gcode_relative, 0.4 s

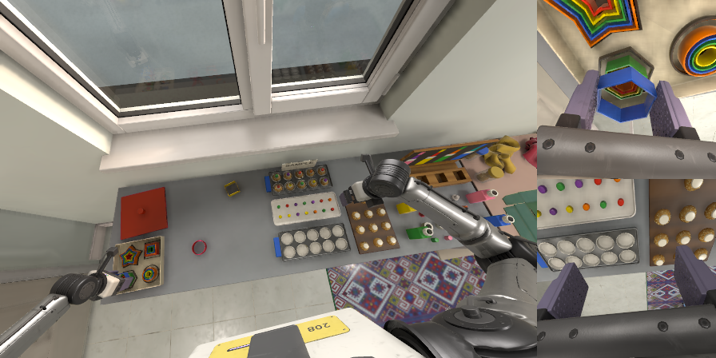R 320 -340 236, 0 0 -100, 0 -100 0, 94. L 229 553 56, 0 0 -100, -51 -86 0, 55. Head -12 69. Camera 215 -11 839, 35 -7 -93, -20 -98 0

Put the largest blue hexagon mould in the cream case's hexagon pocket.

T2 G91 G1 X0.0 Y0.4 Z-3.9 A0.0 B0.0 C0.0 S54.4
